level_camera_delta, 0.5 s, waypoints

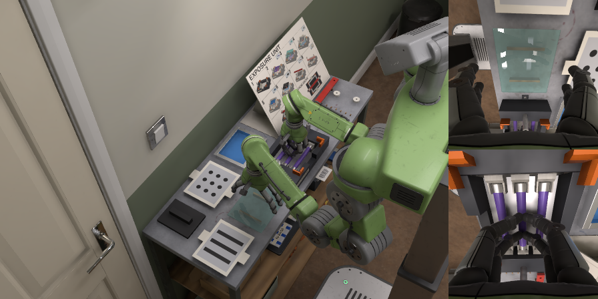R 148 1514 1262, 0 100 1, -82 0 57, 0, tips 19 -7 147, 18 6 147, -18 5 146, -18 -9 146. L 4 1473 1030, 0 100 0, -82 0 57, 126, tips 18 82 142, 18 -81 143, -18 -81 143, -18 81 143. Base. Camera 1562, -6 76 65, 100 7 0

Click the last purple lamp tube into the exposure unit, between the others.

R501501499499500500500t500494500i500506499m500506500r500497500 L499500501500500500500t500499501i500500500m500500500r500499500 B500500500
